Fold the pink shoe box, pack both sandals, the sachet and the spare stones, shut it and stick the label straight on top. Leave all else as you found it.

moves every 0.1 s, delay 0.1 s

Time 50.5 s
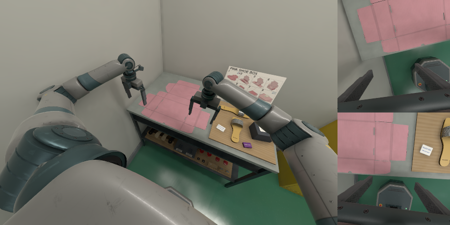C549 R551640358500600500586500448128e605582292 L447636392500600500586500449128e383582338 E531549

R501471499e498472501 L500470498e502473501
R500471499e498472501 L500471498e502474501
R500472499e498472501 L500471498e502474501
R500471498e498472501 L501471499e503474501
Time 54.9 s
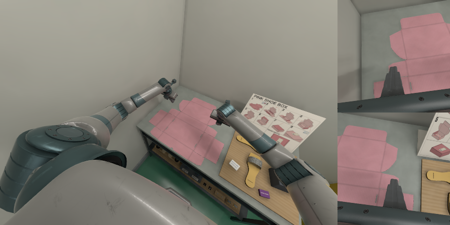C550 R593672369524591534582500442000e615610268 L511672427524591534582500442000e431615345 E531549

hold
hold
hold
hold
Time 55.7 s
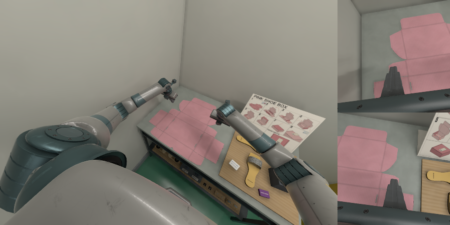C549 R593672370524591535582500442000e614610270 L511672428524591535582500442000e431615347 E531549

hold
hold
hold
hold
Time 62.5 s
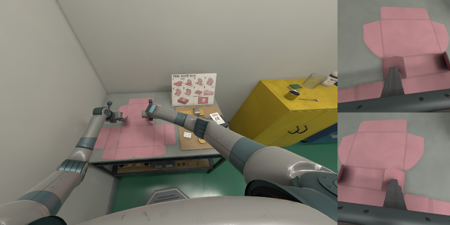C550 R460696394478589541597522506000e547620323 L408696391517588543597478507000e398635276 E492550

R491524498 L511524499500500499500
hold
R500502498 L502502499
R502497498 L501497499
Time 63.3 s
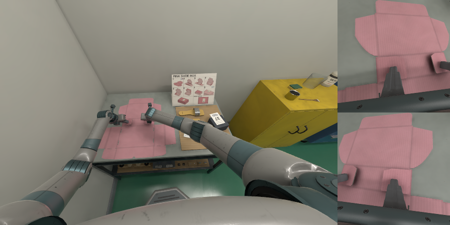C550 R458699393476588541597524506000e546621322 L411699390518588544597476507000e399636274 E492550

R524455461500500491500 L483455458499500509500
R531465447499500490500 L479465444498500509500
R541480436498500491500 L470480431497501508500
R549492428497500492500e546515488 L463492423496501507500
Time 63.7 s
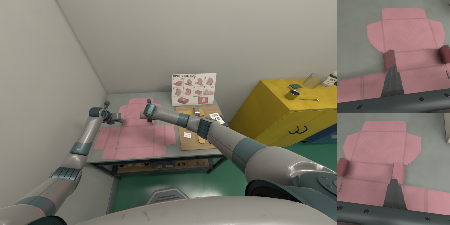C550 R464686384483589541598516506000e554621324 L406686380511590543599485507000e392636266 E492550

R554504425497499493500e549517483 L459503419496501506500
R556512424496499493500e549518479 L458511418496500505500
R556519424496500493500e546520474 L457518419496500505500
R556524425496500493500e544520471 L457523420496500505500
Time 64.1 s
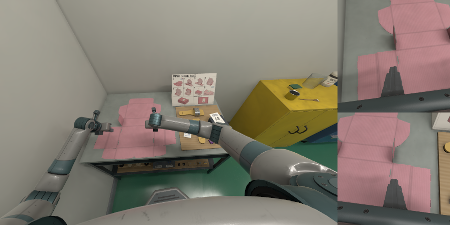C550 R481686359490592538599508507000e573628317 L392686353504592539600493507000e377635239 E492550

R553528428496500494500e541519469 L459527423495501505500
R549531435497500494500e537517468 L463529430496501505500
R537536452e526515472 L473534449
R523540470498500497500e514512478 L484539468498500502500
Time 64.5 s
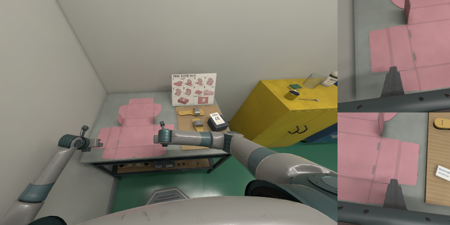C550 R496694340495593536600502507000e584632310 L380694332500593536600498507000e371631223 E492550

R511537486 L493537486
R505530495 L498530495
R501518498 L500518498
L500508498500500501500
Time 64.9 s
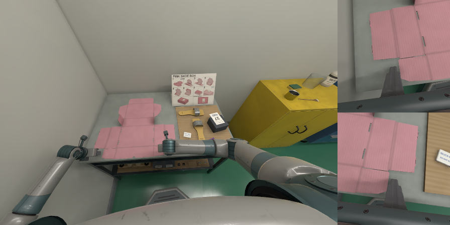C550 R501706333498594534600500507000e587636304 L376706324498594534600499507000e372632217 E492550

hold
hold
hold
R499502497 L506502498
R496502496 L510502499
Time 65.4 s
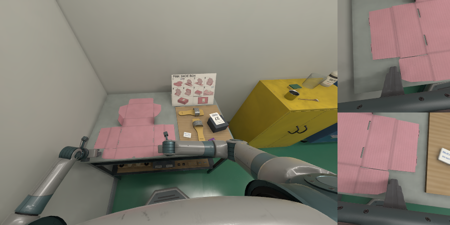C550 R501707333498594534600500507000e587637303 L376707324498594535600500507000e373632217 E492550

R493502496 L514502499
R489502496 L517502499
R490502497 L515502499
R491502497 L511501500
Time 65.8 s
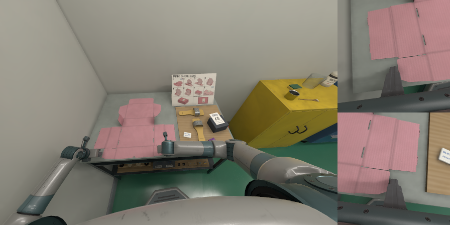C550 R500707333499594534600499507000e585637303 L378707324497594534600501507000e374633217 E492550

R494500498 L508500500
R494498498500500502500 L508497500
R494491498 L508490500
R493482498 L509482500
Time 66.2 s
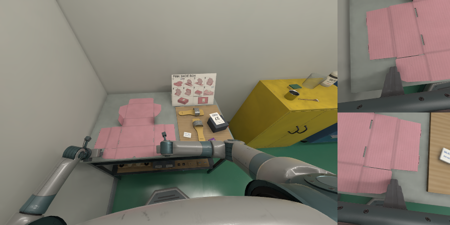C550 R499707332500594534600498506000e584637303 L379707324496594534600502507000e375634217 E492550

R489472498e495494509 L513473500
R485467498e491493512 L517468499
R480466497 L522467500
R475468497 L527469500
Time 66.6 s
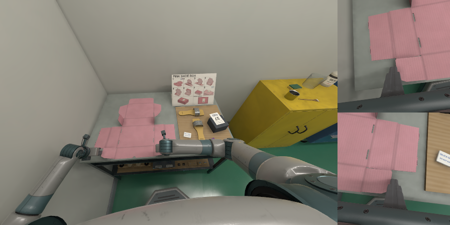C550 R498701332500594534600498506000e583636305 L380700324495594534600502507000e373632217 E492550

R470472497 L531474501
R465477497500499504500 L536480501500501496500
R459487497500499506500 L542489502500501494500
R459494498500500508500e474503501 L543495503501500492500
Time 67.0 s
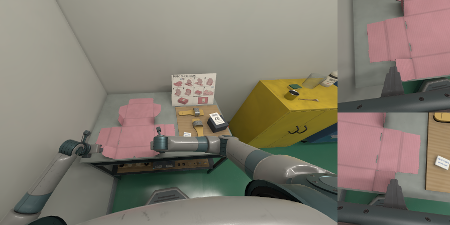C550 R490691331499594534600499506000e575635309 L388691325497594534600501507000e372632219 E492550

R459498497500500510500e478504499 L544498502501500491500
R459502496499500512500e482505496 L545502501501500489500
R460508495499500513500e487507491 L543508501501500487500
R462515496499500514500e491509488 L540514502501500486500
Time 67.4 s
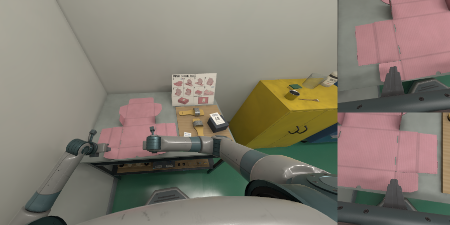C550 R477690330490594534599508506000e568637308 L402690325505594535599492507000e378636220 E492550

R465522497500500513500 L536522501501500487500
R470528498500500511500 L532528501501500489500
R476532498500500508500 L526532501
R483533498 L520533500501500496500
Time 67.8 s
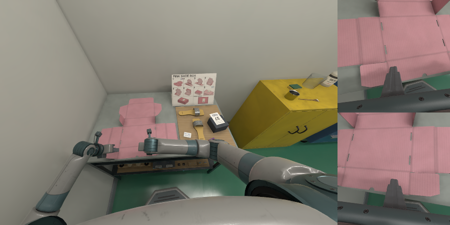C550 R465696330478592533597522506000e565640304 L413697326518592535597478507000e384640219 E492550

R491525498 L512524500
hold
R500503499 L502502500500500500500
R502495499 L499495499
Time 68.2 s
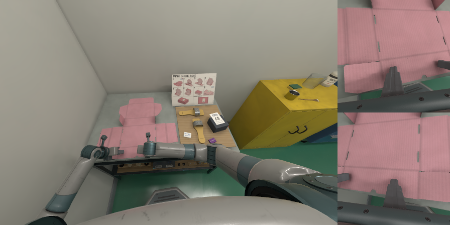C550 R460705329474591533597525506000e562642300 L418705327522591536596474506000e388643219 E492550

R507481499501500499500e504494509 L495480499500500502500
R511465499501500497500 L490464500500500503510
R513455498504500495500 L489451504500500506509
R511452497506501493500 L489446510500500509524
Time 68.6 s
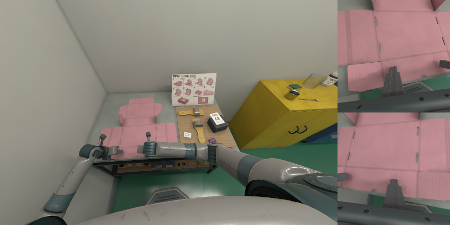C550 R462701329475591533597524506000e563641302 L417701326521591536597476506002e386642219 E492550

R508455495510501492500 L491450520501500512500
R506458493513502491510e477494509 L491460528501500513536
R507465491516502491509 L488477536501500511500
R509472490519503491523 L484494540500500509535
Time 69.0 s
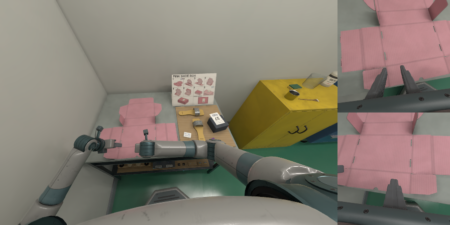C550 R465687328482589541598516507000e560639305 L413685332510592537599487506056e382640227 E492550

R513483489522503493500 L481506543500500507500
R516491489525502494522 L480512544501500506528
R520498489526502496500 L482517542501500506500
R520502490525501496507e502506490 L484522539501500505500
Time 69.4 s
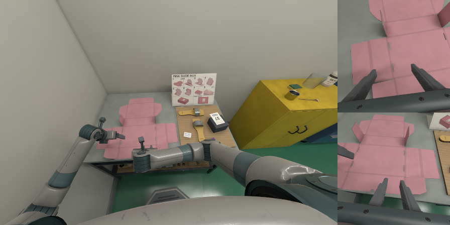C550 R468680325491579561600506507038e556639304 L408685345502593537600495506117e384639240 E492550

R518506493522501497500 L488530535
R514509498518500498500e505508487 L492537530501500502500
R509514503512501499500e507511483 L495541524
R506517507507500499500e508510485 L498541519
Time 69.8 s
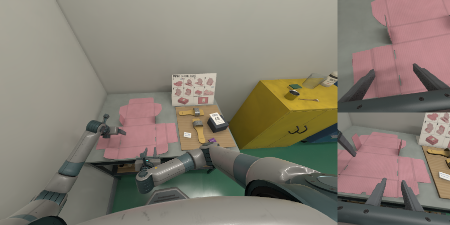C550 R474682323494559580600501507045e557643298 L402696358498593537600500506116e388640251 E492550

R503520511e506505491 L500536512
R502520512e504501497 L501528506
R501515509e502500500 L501518501
R501508505 L501509499
